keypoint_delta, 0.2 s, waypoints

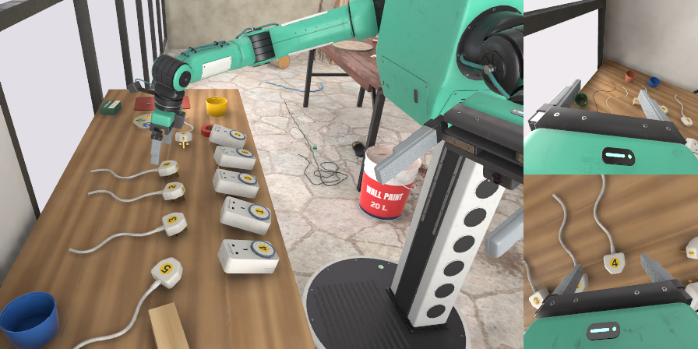R -240 484 910, -20 98 0, 5 1 100, 110. L 164 188 281, -79 43 -44, -48 3 88, 110. Base. Camera 572, 3 52 86, 100 -5 0

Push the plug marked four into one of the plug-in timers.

R500500500 L500500500500500500500500500 B500500500
